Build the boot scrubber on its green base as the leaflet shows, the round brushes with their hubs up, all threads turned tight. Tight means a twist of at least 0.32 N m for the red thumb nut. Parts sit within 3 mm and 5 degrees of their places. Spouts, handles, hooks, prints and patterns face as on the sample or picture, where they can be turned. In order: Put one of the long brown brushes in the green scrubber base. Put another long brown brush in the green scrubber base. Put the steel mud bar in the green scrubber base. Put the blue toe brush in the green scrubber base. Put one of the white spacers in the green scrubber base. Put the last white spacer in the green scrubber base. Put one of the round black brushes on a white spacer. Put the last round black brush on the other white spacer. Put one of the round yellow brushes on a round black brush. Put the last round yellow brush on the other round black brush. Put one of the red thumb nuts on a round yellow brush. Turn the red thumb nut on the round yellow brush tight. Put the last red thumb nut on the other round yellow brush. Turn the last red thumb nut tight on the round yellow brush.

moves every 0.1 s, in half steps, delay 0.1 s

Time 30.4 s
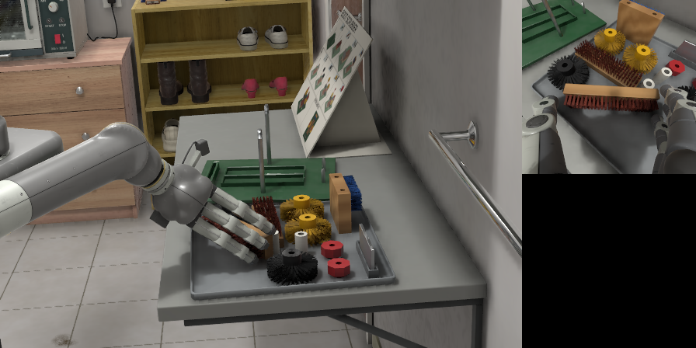C522 R475675609554571544564499423152t500399671i530597674m500604670r470595675e358639520

Rr500504498
Rm500498501
hold
hold
R500490500
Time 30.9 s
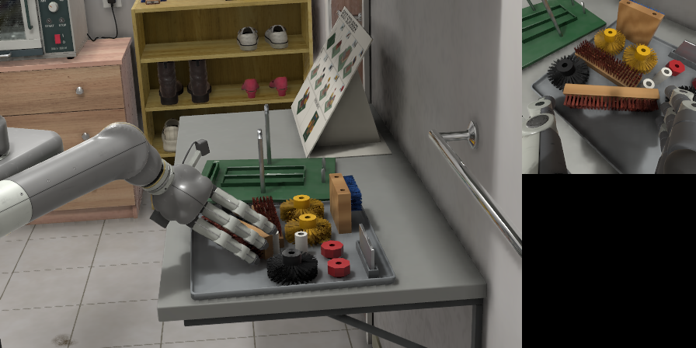C522 R475675609554571544564499423152t500397670i530600672m500601672r470600672e358639520

R500478500
R500462500
R502452501e513480495
R502458501e512484497
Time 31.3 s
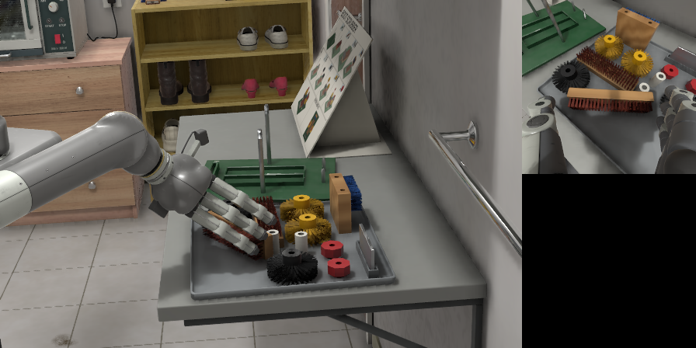C522 R475669609554571544564499423152t500397670i530600672m500601672r470600672e359636520

R499472502e507490499
R500486500e503494499
R500496500
hold
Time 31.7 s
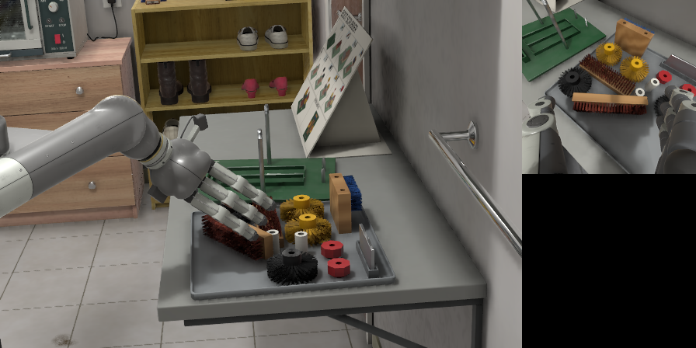C522 R475664609554572544564499423152t500397670i530600672m500601672r470600672e361633519

hold
R500498500501506507500t500509505i500495503m500496503r500495503
R502494501504512515500t500516506i500488506m500488506r500488506
R502492501505518519500t500515505i500488505m500488506r500488505
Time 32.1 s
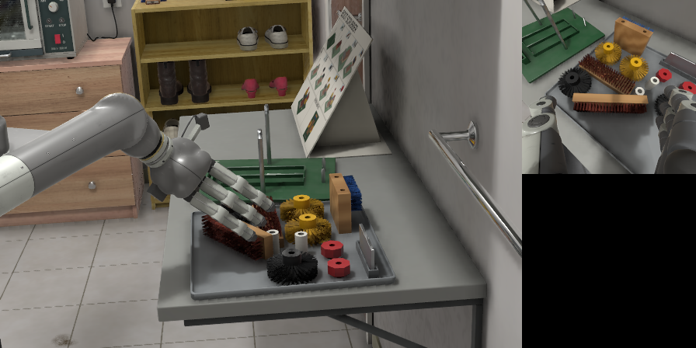C522 R475663609553573543562502421152t500400672i530598674m500599673r470598674e362632519

R502492501505522524500i500489503m500488503r500489503
R501492503505524524500t500499501i500489501m500490501r500489501
R501492503505524524500t500494499i500487500m500487500r500487500
R501492503503524523500t500498500i500488500m500487500r500488500
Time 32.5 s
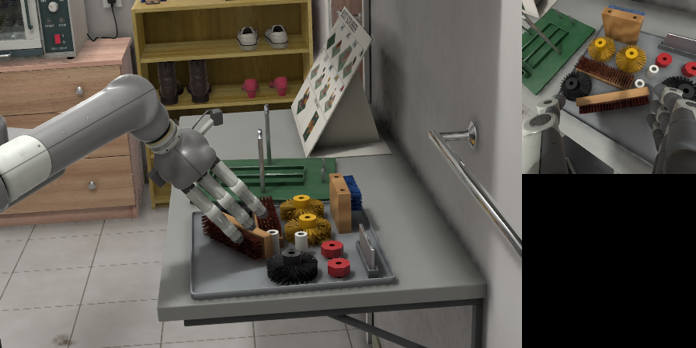C522 R475662609546580538546515412150t500410676i530582678m500583678r470582678e370626518

R501494503503526523500t500509500i500488500m500488500r500488500e548472506
R504494502501526522500t500513500i500488500m500488500r500488500
R503496503501526522500t500512500i500488500m500487500r500488500
R501496503501526522500t500511500i500488500m500487500r500488500
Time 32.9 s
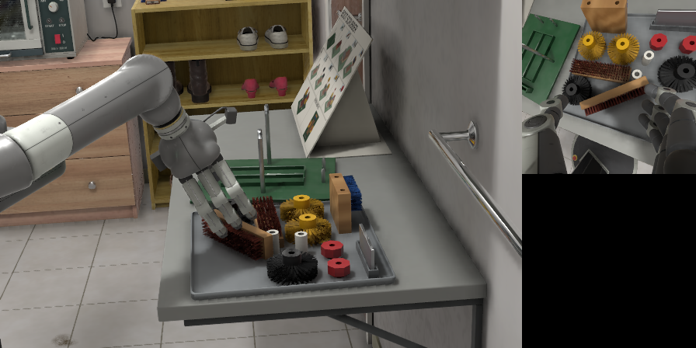C522 R476660609538587531524523406126t500418676i530566678m500567678r470566678e380620518

R501496503499528522500t500511500i500488500m500487500r500488500
R503498503500528520500t500511500i500488500m500487500r500488500
R503500503500528520500t500512499i500488500m500488500r500488500e539480511
R501500503498528519500t500512499i500488500m500488500r500488500
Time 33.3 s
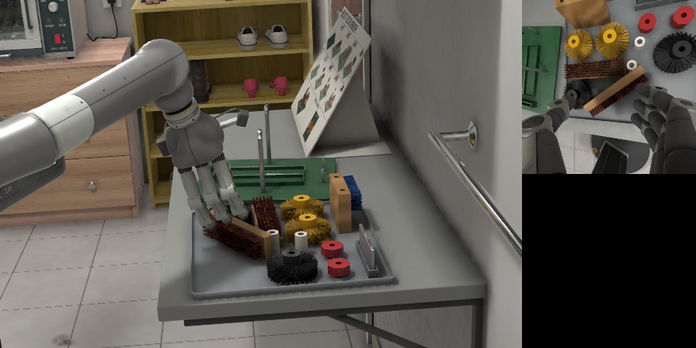C522 R476660610529592524499526403098t500430676i530552678m500551678r470552678e389613520

R502500505496528518500t500513500i500488500m500488500r500488500
R502500505496528518500t500513500i500488500m500489500r500489500
R503502503496528518500t500513500i500495500m500495500r500495500e542482518
R503502503495530517500t500512500i500496500m500496500r500496500
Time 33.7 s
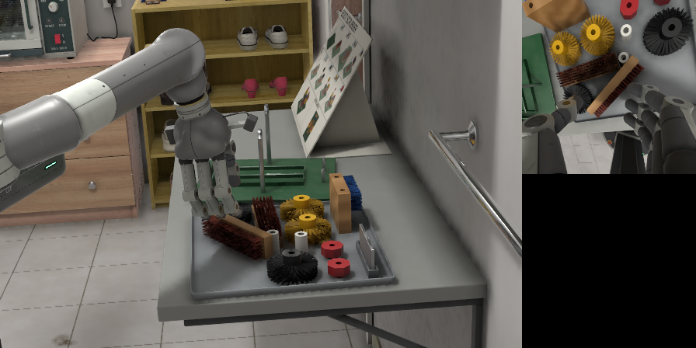C522 R476660610520596517474522406070t500444676i530538678m500538678r470538678e398608523

R502504505495530517500t500512500i500498500
R502504505494530515500t500512500
R502504505494530515500t500502500i500498500r500498500
R502506505494530515500t500508499i500494499m500495499r500494499
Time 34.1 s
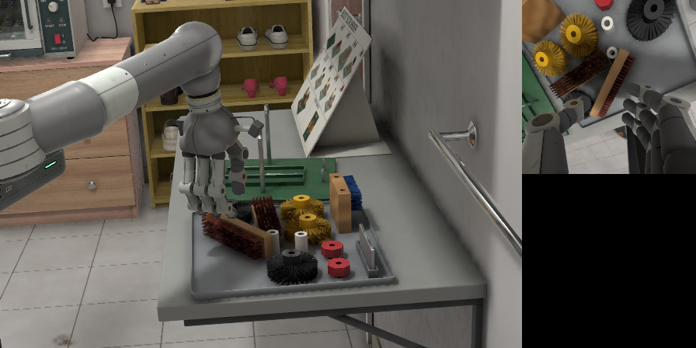C522 R476661611511599509450513414055t500457676i530536678m500535678r470536678e406603527

R502506505492530514500t500505500i500499500m500500501r500499500
R502506505490530513500t500509498i500497499m500496499r500496499e539490526
R502506505490530513500t500502500i500503500m500502500r500502500
R502506505493524510500
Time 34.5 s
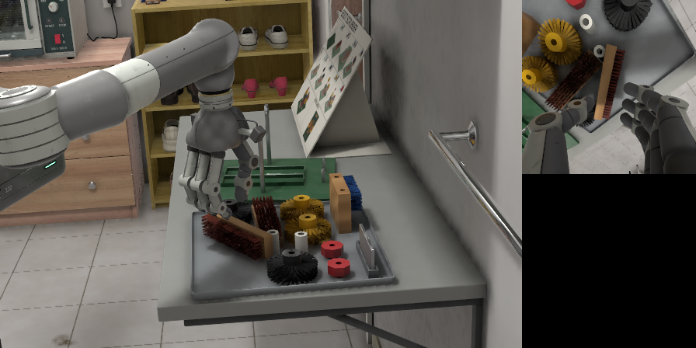C522 R476662612502600501431502428046t500463675i530532677m500533678r470532678e414600532

R501504503495516507500t500499501
R499502502497508503500
hold
R500500500
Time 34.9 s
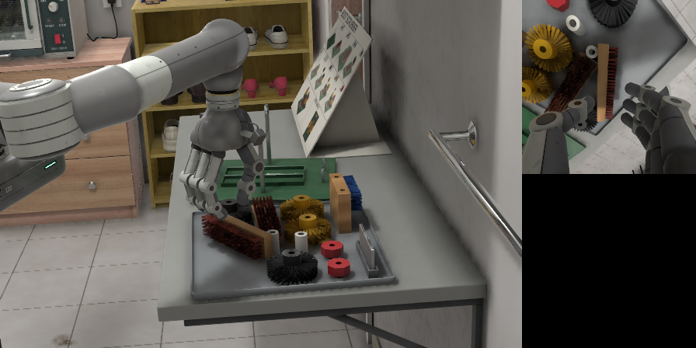C522 R477663613497600498423496436048t500463676i530535678m500535678r470534678e419599536

hold
R500502500
R499508502
R501516503
R501526503
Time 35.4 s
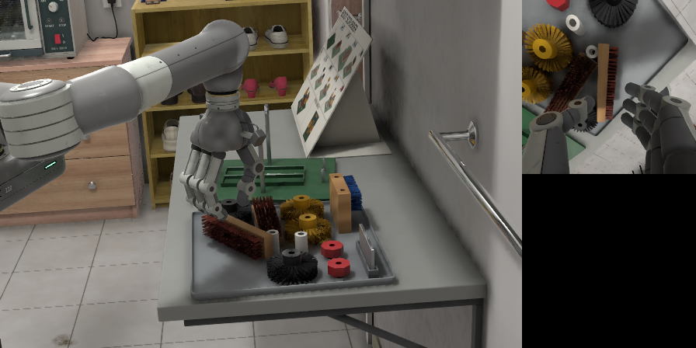C522 R477664613497600498423496436048t500463676i530535678m500535678r470534678e419599536

R501532503499500502500
R502532501
R500530500
R498524499
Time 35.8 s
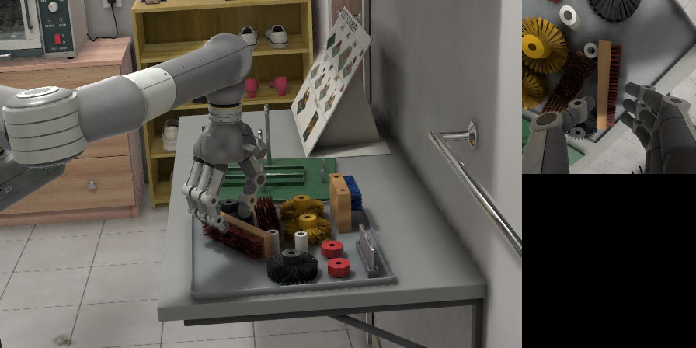C522 R477670613496600497424495436048t500463676i530535678m500535678r470534678e420602536

R500518500
R500510500
Re500508500
hold
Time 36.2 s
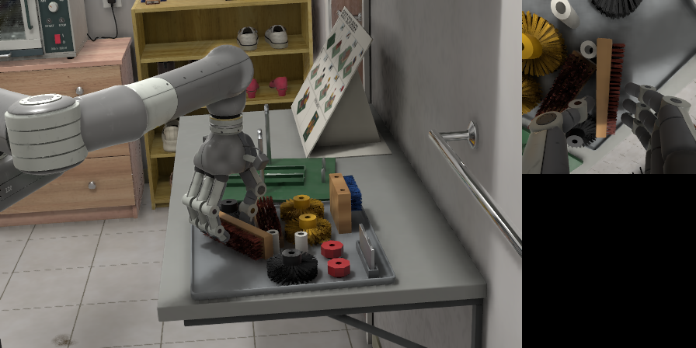C522 R477675613496600497424495436048t500463676i530535678m500535678r470534678e420604536

hold
Rt500504500i500497500m500497500r500497500
Rt500512500i500489500m500489500r500489500
Rt500512500r500489500
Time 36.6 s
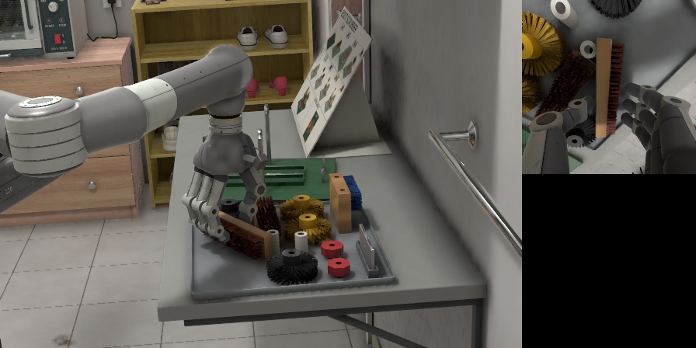C522 R477675613496600497424496436047t500463676i530535678m500534678r470534678e420605536

Rt500503500i500498500m500499500r500499500
Rt500506497i500500499m500499499r500499499
Rt500515494i500495498m500494498r500494498
Rt500523491i500489497m500488497r500488497
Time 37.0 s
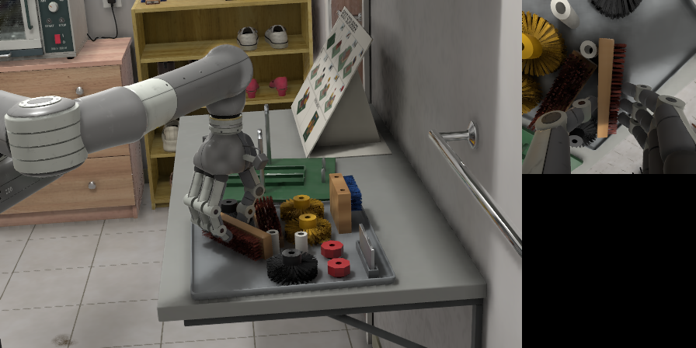C522 R477675613496600497424496436036t500469676i530529678m500529678r470529678e420605536

Ri500488497r500488497
Ri500487497m500487497r500487497
Rt500522493
R500498500i500488497
R498492499500502500500t500522492
R497484497498504504500
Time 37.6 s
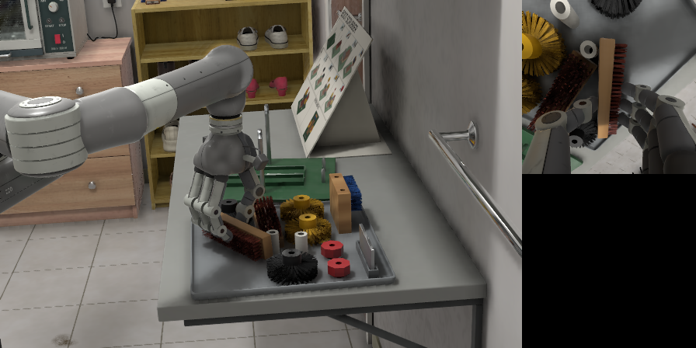C522 R477675613496600497424496436033t500471675i530528678m500527678r470527678e420605536

R495478491498512514500
R494476489497518523500
R494482480494520528500
R494488469492520529500
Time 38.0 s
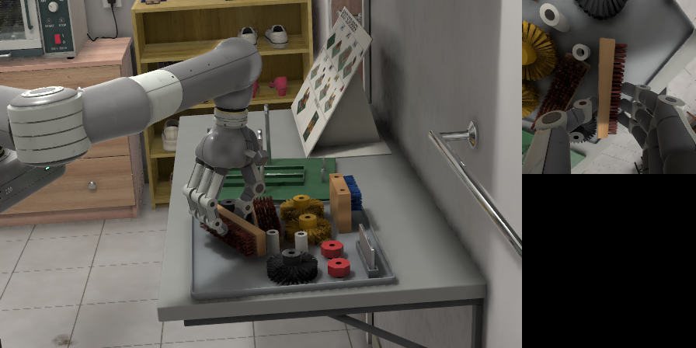C522 R476670612487599497419487442033t500472675i530528678m500527678r470527678e422601538

R494494463490522528500
R494498463490522528500e515484515
R494500463490520528500e518484519
R494500463488520527500e519480521
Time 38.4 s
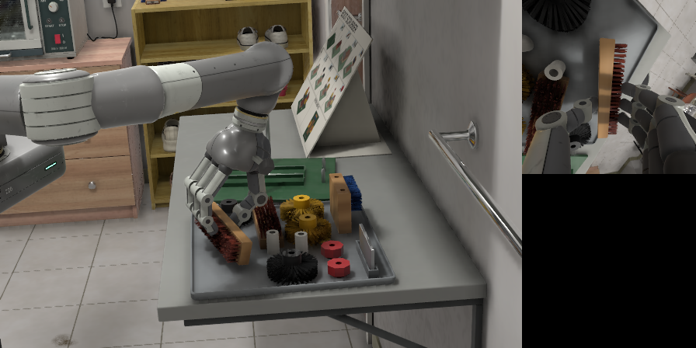C522 R474669604464593494416465458033t500471675i530528678m500527678r470527678e425596542

R493500460486520527500e520478524
R493502460485518529500e523480527
R495508467484516528500e529484534
R497514477484516526500e535492539
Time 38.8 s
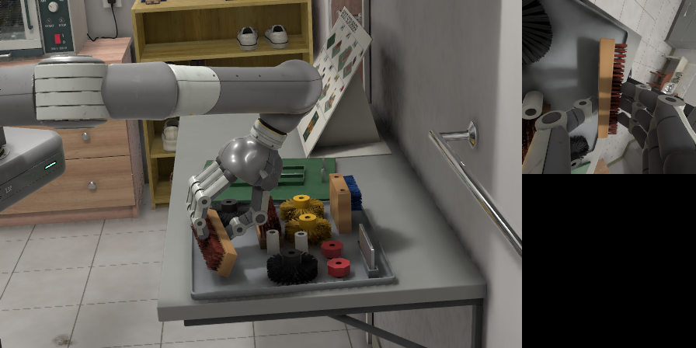C522 R472669595444583493421444475033t500471675i530528678m500527678r470527678e430592547

R500518489483514523500e535504539
R502520496486510518500
R500520500493506510500
R500512500
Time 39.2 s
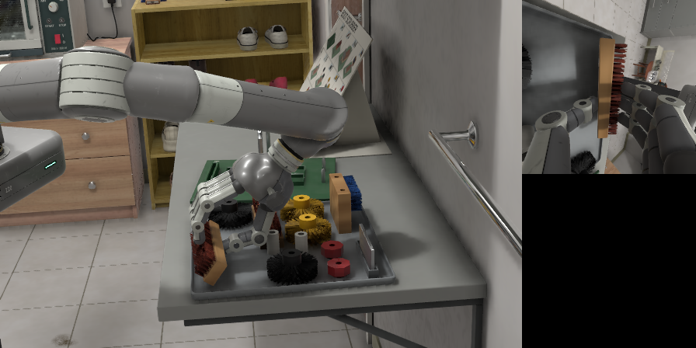C522 R471672592430570491430429490033t500471675i530528678m500527678r470527678e437592555

R498506499
R500502500498498499500
hold
hold
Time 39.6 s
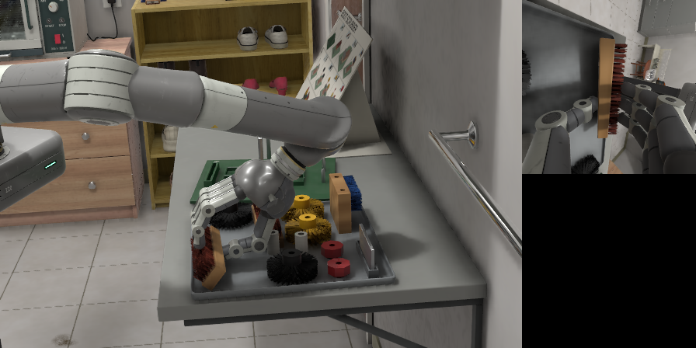C522 R471674592429569491431428491033t500471675i530528678m500527678r470527678e438593556

R503498499503500488500t500516494i500491497m500491497r500491497
R504496500505500474500t500506498i500497499m500497499r500497499
R506494501504502465500t500499500i500501500m500501500r500501500
R508492501504500465500t500498500i500502500m500502500r500502500
